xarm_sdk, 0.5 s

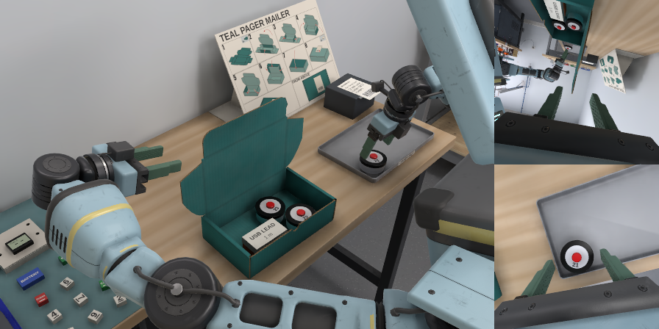R 485 -316 71, 27 -3 -96, -9 -100 1, 83. L 624 234 255, -9 -96 -25, 100 -9 -2, 50. Base. Camera 0 658 824, 55 -56 -62, -71 -70 1
right.set_servo_cartesian([484.5, -315.9, 71.3, 179.6, -15.8, -5.2])
right.set_gripper_position(642)
left.set_servo_cartesian([624.4, 234.1, 254.9, -175.6, 75.2, 89.4])
left.set_gripper_position(390)
base.move(0.0, 0.0, 0.0)

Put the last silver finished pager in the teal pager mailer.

right.set_servo_cartesian([488.1, -317.1, 32.6, 179.6, -15.8, -5.3])
left.set_servo_cartesian([624.4, 234.1, 254.5, -175.5, 75.2, 89.5])
